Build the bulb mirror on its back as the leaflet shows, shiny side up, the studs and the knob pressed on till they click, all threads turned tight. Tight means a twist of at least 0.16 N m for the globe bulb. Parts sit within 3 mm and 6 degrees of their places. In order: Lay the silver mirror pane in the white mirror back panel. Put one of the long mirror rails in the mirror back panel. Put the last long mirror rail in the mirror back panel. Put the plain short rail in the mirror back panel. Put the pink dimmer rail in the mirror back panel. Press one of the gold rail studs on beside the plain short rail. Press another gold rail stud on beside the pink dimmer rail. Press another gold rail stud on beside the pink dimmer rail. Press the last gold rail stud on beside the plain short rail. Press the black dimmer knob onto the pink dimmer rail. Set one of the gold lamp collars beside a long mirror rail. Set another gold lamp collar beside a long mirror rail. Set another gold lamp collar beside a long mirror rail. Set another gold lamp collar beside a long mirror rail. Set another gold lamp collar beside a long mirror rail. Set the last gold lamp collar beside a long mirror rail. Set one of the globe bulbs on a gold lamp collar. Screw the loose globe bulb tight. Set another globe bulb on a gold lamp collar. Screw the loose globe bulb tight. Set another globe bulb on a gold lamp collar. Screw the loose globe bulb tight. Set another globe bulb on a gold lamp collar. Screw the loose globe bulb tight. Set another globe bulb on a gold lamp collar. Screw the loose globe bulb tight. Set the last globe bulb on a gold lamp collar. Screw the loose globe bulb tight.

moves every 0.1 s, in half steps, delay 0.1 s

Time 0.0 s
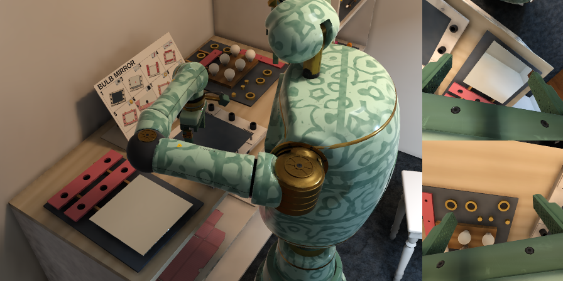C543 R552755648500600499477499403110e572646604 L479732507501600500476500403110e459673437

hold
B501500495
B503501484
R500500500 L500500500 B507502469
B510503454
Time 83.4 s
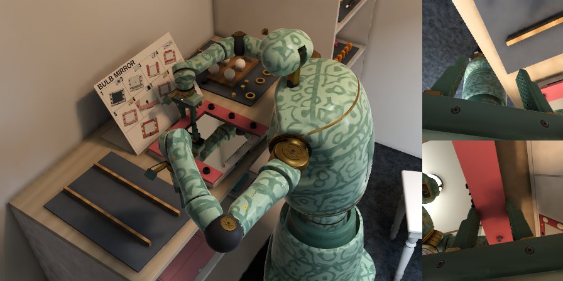C543 R464801612499600500420499560039e516750663 L466775492499600500475500597072e497734428

R504504502502500496500
hold
R504504502503500498500
R504504502503500498500
hold
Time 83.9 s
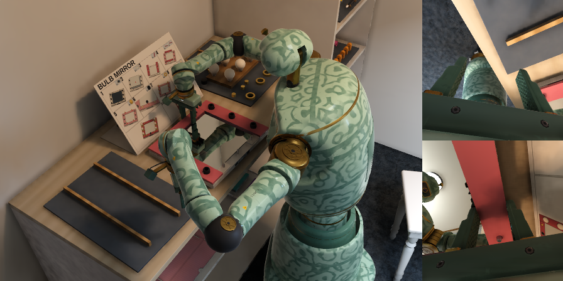C543 R464802612500600501420499560039e516749662 L466775492499600500475500597072e497734428

hold
hold
hold
R501498502500500500500
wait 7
R503500501500500500511
hold
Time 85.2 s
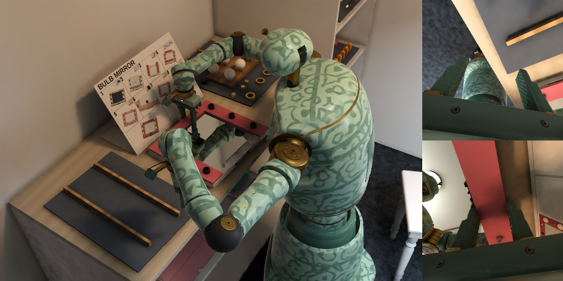C543 R464802612501600502420499560039e515749661 L466775492499600500475500597072e497734428

R503502501502500499500
R501502502
hold
hold
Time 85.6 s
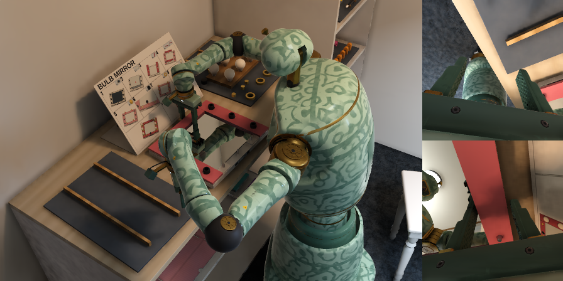C543 R464802612501600503420499560050e515749661 L466775492499600500475500597072e497734428

R501498502
R501486502
R500468500500500500500
R501446497498500501500
R501430497
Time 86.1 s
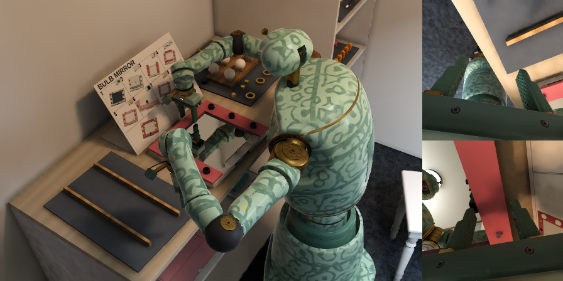C543 R464799612502600503420500560050e515747662 L466775492499600500475500597072e497734428

R502424499497500499500
R502428499497500499500
R500442500
R500460500498500501500
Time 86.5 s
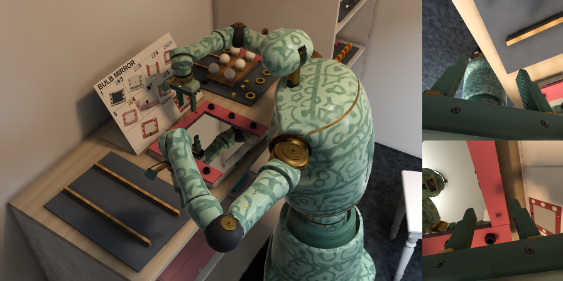C543 R464784612501600501420500560050e515738662 L466775492499600500475500597072e497734428

R502476499
R502486499
hold
R500498500
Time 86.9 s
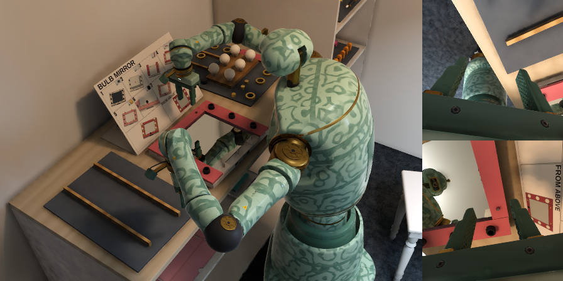C543 R464778612501600500420500560050e515735661 L466775492499600500475500597072e497734428

hold
hold
B499501500
B493505499
B483512499
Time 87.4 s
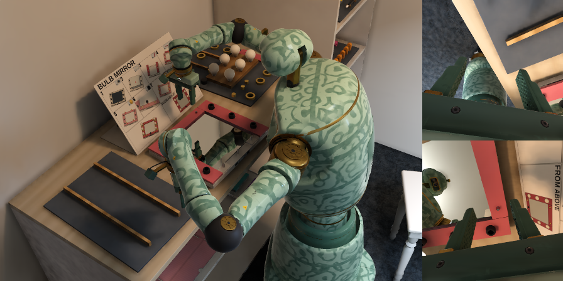C543 R464778612501600500420501560050e515735661 L466775492499600500475500597072e497734428

B472519498
B464525497
B460528497
B461527497
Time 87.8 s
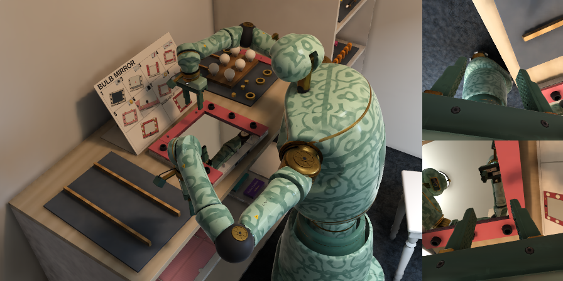C543 R473778603501600500421501561050e525735652 L474775482499600500475500597072e505734418

B465524497
B473519498
B484511499
hold
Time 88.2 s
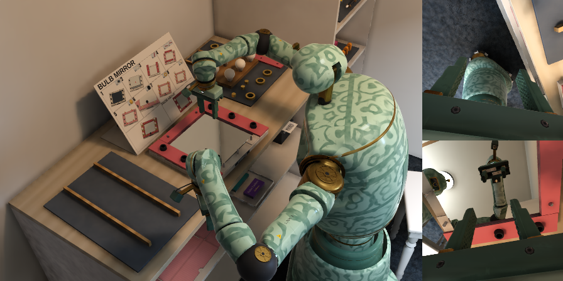C543 R486778590501600501421500561050e537735639 L486775469499600500476499597072e516734405

hold
hold
hold
R510500515500504500500
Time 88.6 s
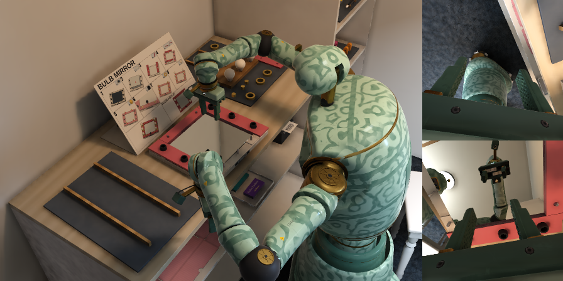C543 R487778589501600500421501561050e539735637 L486775469499600500476500597072e517734404

R518502536500508500500
R531504561500512500500
R540504579500518500500
R548506595500526500500
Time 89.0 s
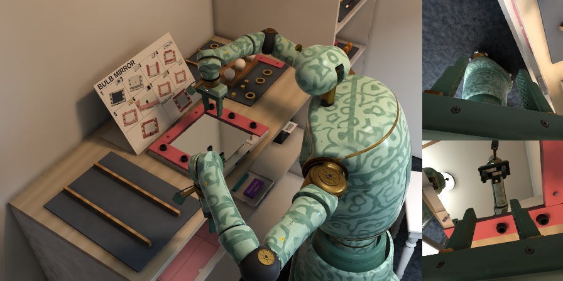C543 R490779596501600500424500565050e544735643 L486775468499600500476500597072e517734404

R553506606500532500500
R554506608502536499500
R555508610502540499500
R555508610502542499500
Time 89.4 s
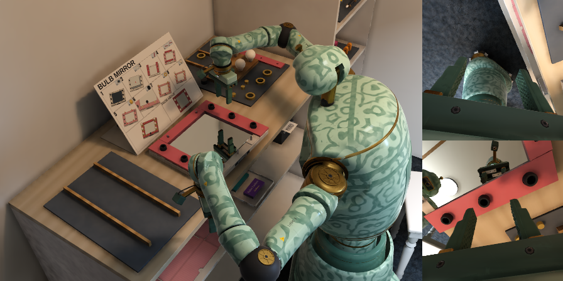C543 R501780618500600500441500581050e562737654 L486775469499600500476500597072e517734404

R555506610502542499500
R556506611502546499500
R555506610502548499500
R554508608502546499500
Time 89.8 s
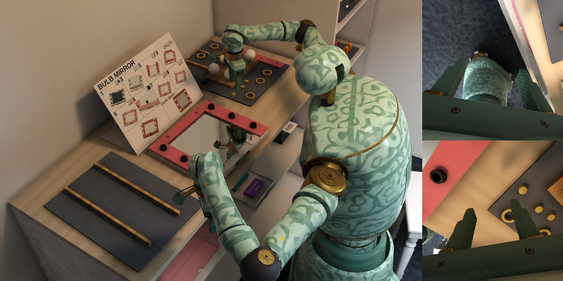C543 R512782641500600500470500595050e581739660 L486775469499600500476500597072e517734404

R554508608500546500500
R555506610500548500500
R555506610503546501500
R555506610503544501500
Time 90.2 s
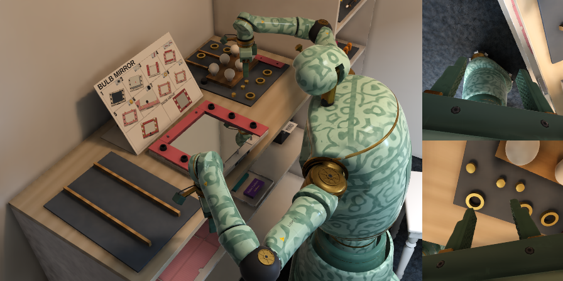C543 R523784665500600499504501600050e595740662 L486775469499600500476500597072e517734404

R554506608502542499500
R554508608502540499500
R554508608502538499500
R552508605503534501500
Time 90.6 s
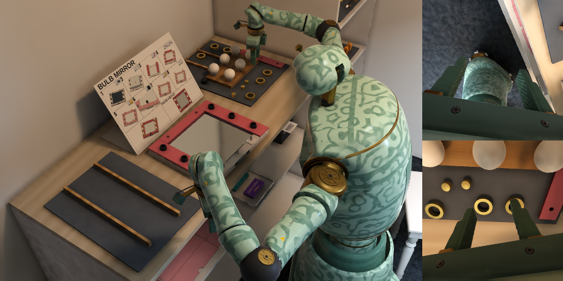C543 R535785688500600499535500594050e601741661 L486775469499600500476500597072e517734404

R546506596503528501500
R537504578502522499500
R528502560502514499500
R517502539503508501500
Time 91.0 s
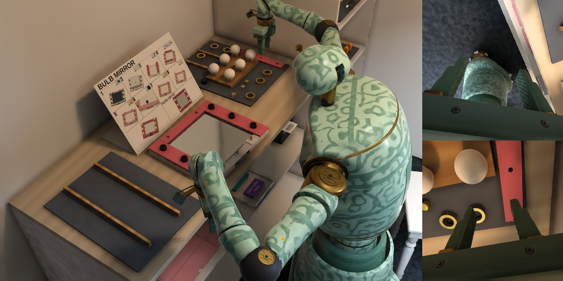C543 R545787709500600499555500583050e599741662 L486775469499600500476500597072e517734404

R510500527503504501500
R507500519502502499500
R507500515500502500500
hold
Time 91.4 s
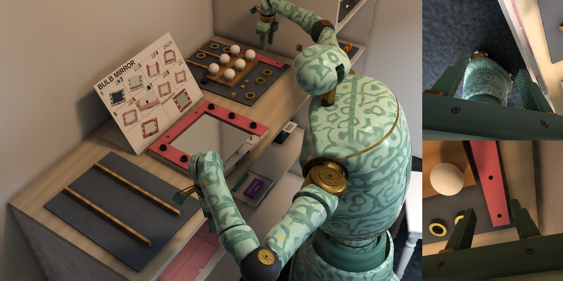C543 R548787716500600500559500581050e595741662 L486775469499600500476500597072e517734404

R502498503
hold
hold
R499514498
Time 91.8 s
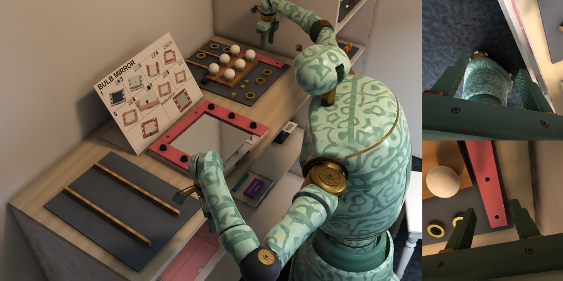C543 R548787717500600500559500581050e595741662 L486775469499600500476500597072e517734404

R496530498
R496542498502502499500
R496548498
R500548500
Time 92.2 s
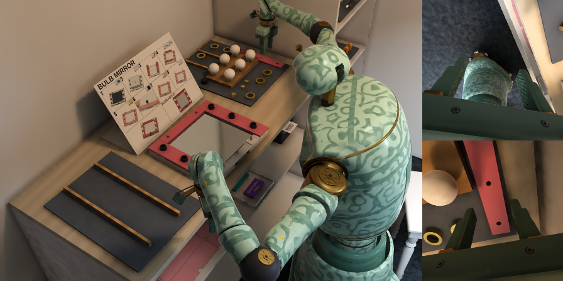C543 R547794716501600500560499580050e595742662 L486775469499600500476500597072e517734404

R500544500
R500538500
R500532500
R502522499
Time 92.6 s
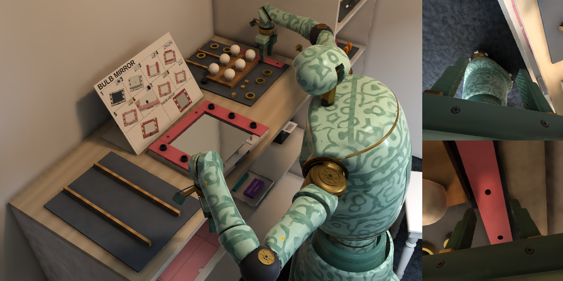C543 R547804716501600500560499580050e595745662 L486775469499600500476500597072e517734404

R502514499
hold
hold
hold
R501500502501500502460
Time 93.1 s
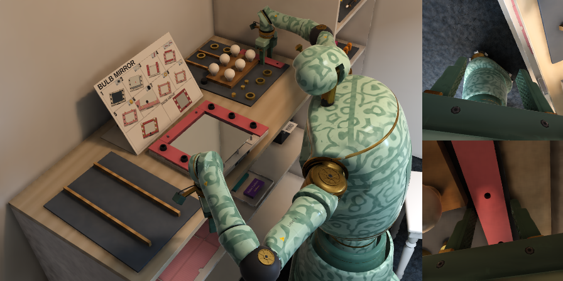C543 R547807716500600500560500580050e595746662 L486775469499600500476500597072e517734404

R501500502501500502460
R500500500500500500460
R500500500500500500490
R500500500500500500490
R502500499500500500490
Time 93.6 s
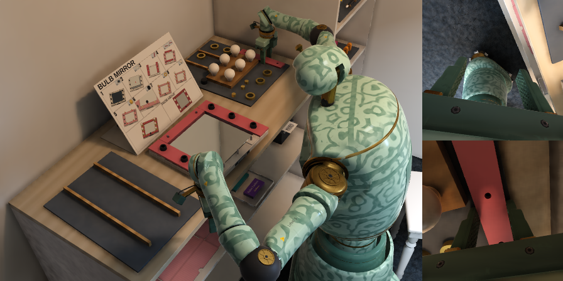C543 R547807716500600501560499580039e595746662 L486775469499600500476500597072e517734404

R502490499
R502470499
R500448500
R499430498
R500418496497498499500
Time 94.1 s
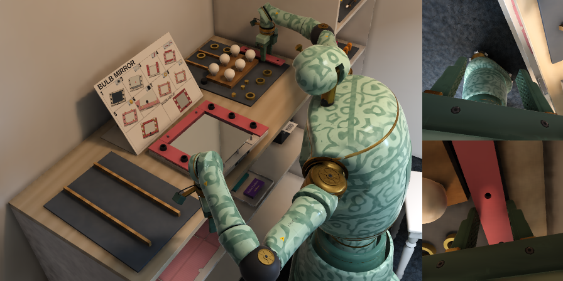C543 R547801716500600501560499580039e596744662 L486775469499600500476500597072e517734404

R497414492
R491426470500494500500
R481444436500486500500
R475468407499476498500
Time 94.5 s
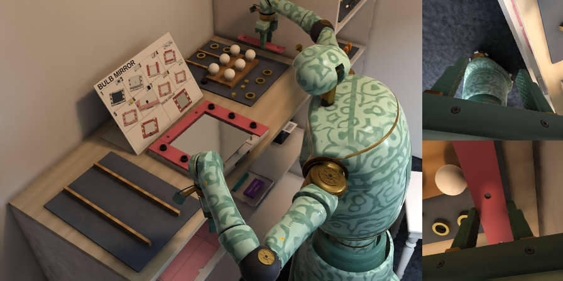C543 R546784714500600501558500581039e596740662 L486775469499600500476500597072e517734404

R469494387497470499500
R465510378497464499500
R465516373497458499500
R466516370497454499500
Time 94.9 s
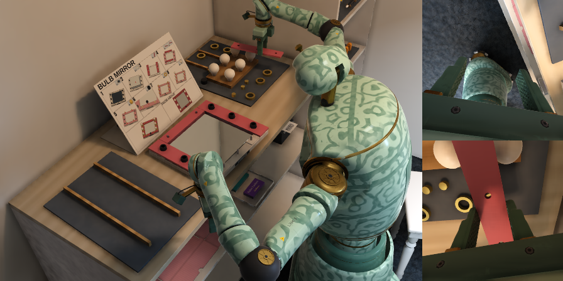C543 R540781692500600501540499592039e605741661 L486775469499600500476500597072e517734404

R465514373497450499500
R465514373496448500500
R465516373497448502500
R465516373498446501500e463496505
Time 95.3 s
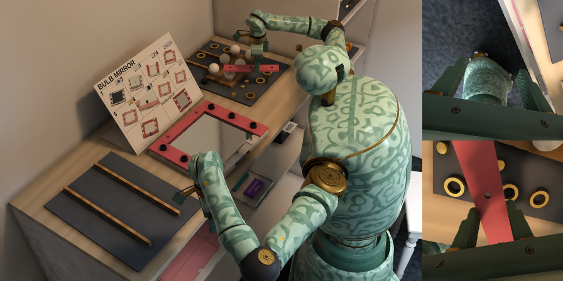C543 R533784665500600501505499600039e604741661 L486775469499600500476500597072e517734404

R465516373497446499500e448496504
R464514371497446499500e433496502
R465516373497448499500e421500498
R465516373498450501500
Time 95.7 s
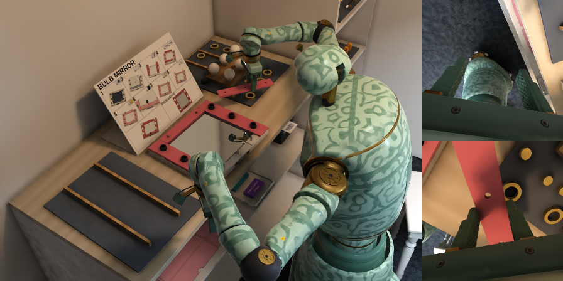C543 R526788638500600501466499594039e594741662 L486775469499600500476500597072e517734404

R466516370498452501500
R467516372497456499500
R466516375497460499500
R469514387498466501500
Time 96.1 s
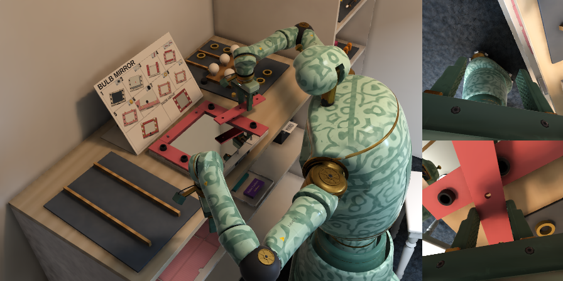C543 R518791612500600501436500577039e573741659 L486775469499600500476500597072e517734404

R476512406498476501500
R484508430497484499500
R489506453497490499500
R494504468498492501500
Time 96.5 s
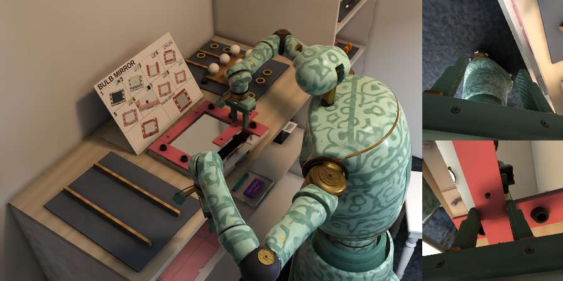C543 R513794592500600501423500564039e555743651 L486775469499600500476500597072e517734404

R495502477
R498500485
hold
hold
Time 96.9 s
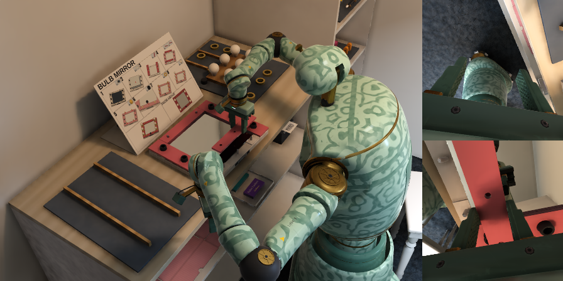C543 R512794587500600500421500561039e550744648 L486775469499600500476500597072e517734404

R500500500500498500500
hold
hold
hold
R504498483
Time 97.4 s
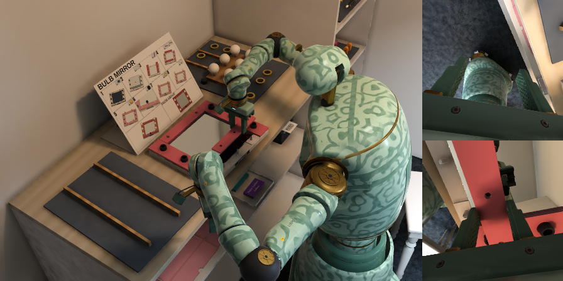C543 R512794587500600500420500560039e550744648 L486775469499600500476500597072e517734404

R505496464
R509496443500502500500
R510496430
R510500437
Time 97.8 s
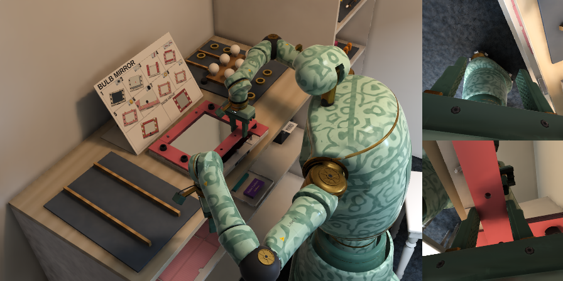C543 R512794580500600500421500561039e545744644 L486775469499600500476500597072e517734404

R506506454
R504512476
R502512492
hold
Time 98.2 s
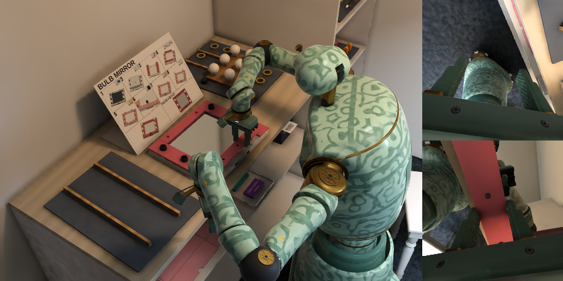C543 R514795570500600500421500561039e538746638 L486775468499600500476500597072e517734404

hold
hold
R501500502
R501500502500502500500
R500502500
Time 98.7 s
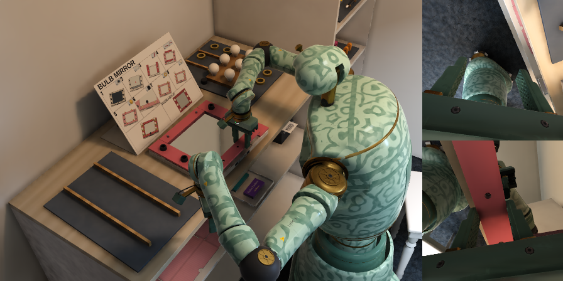C543 R514796569500600500421500561039e538746638 L486775469499600500476500597072e517734404

R500506500
R502510499
R502510499
R502510499
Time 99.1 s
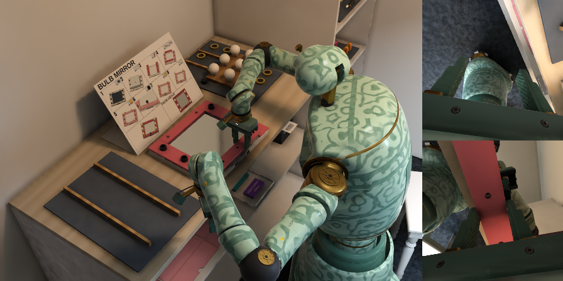C543 R514798569500600500421500562039e538747638 L486775468499600500476500597072e517734404

R501510502
R501510502
R501510502
R500510500
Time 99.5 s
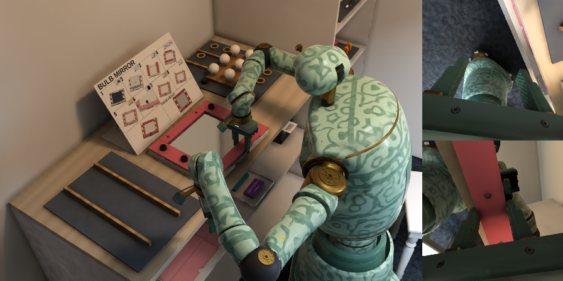C543 R514800570500600500421500562039e539749638 L486775469499600500476500597072e517734404

R500510500
R502508499
hold
hold
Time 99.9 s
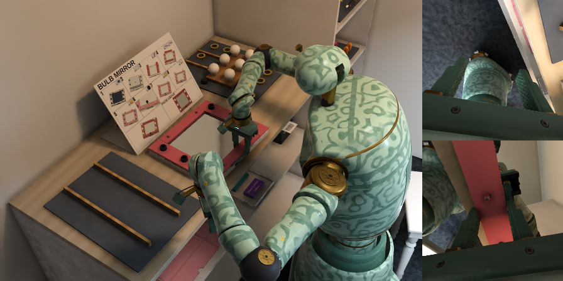C543 R514802569500600500421500561039e539750638 L486775468499600500476500597072e517734404

R500498500
hold
hold
hold
R500500500500500500511
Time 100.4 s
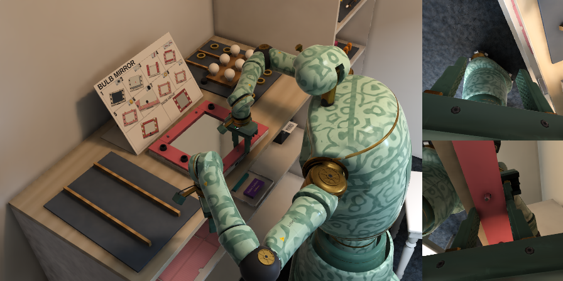C543 R514802569500600499421500561039e539750638 L486775469499600500476500597072e517734404

R503502501
hold
hold
R503502501
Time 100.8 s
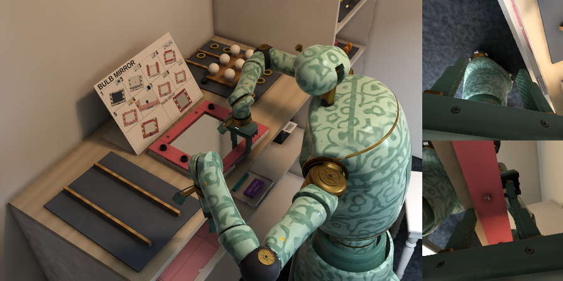C543 R514802569499600500421500561050e539750638 L486775468499600500476500597072e517734404

hold
R503496501
R503478501
R503462512
R507458545
R510466579
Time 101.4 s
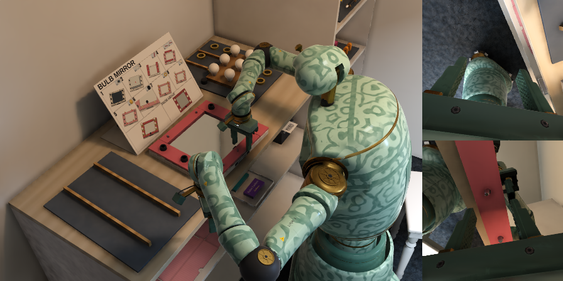C543 R514798571500600500421500561050e539747639 L486775468499600500476500597072e517734404

R512482606
R512492620
R513496622
R513496626
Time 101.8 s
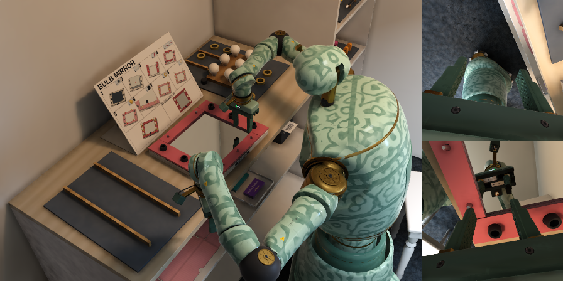C543 R516794591500600499421500561050e556743652 L486775469499600500476500597072e517734404

R514498624
R514498624
R512498625
R513498626
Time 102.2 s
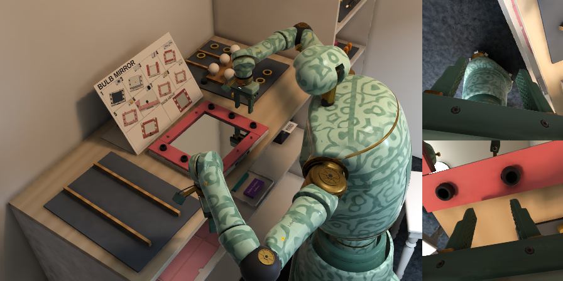C543 R518793617500600499421501561050e577741660 L486775469499600500476500597072e517734404

R513498626
R513496626
R513496626
R513498622
